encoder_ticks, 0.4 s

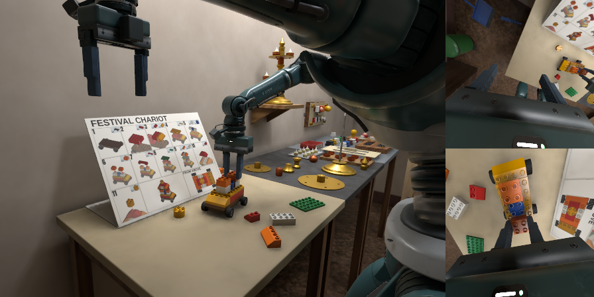R joints 93 17 -115 89 -86 65 -32, 458 -52 96, -1 1 -100, 98 20 -1, 30. L joints 106 65 -85 104 -79 106 51, 421 332 345, 1 0 -100, 19 -98 0, 88. Torso joints 425. Base. Camera -24 586 346, 62 -76 -21, -77 -64 3
3104,2246,734,3061,1074,2790,1689,30,3249,2793,1080,3232,1147,3259,2634,88,425,0,0,2048

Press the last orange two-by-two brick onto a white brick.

3100,2251,731,3063,1071,2785,1687,1,3250,2790,1080,3228,1148,3261,2633,88,424,0,0,2048
